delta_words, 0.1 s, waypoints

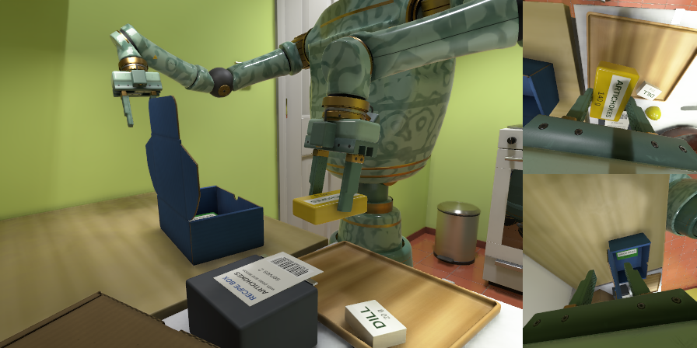R -292 26 811, 19 93 -31, 86 0 52, 50. L 102 142 486, -17 98 -11, 50 -1 -87, 58. Base. Camera 279, -1 20 98, 100 3 0

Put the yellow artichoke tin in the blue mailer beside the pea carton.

R right 0 cw 1 L left 81 down 1 away 58 cw 1 tipleft 1 close 3 B500500500
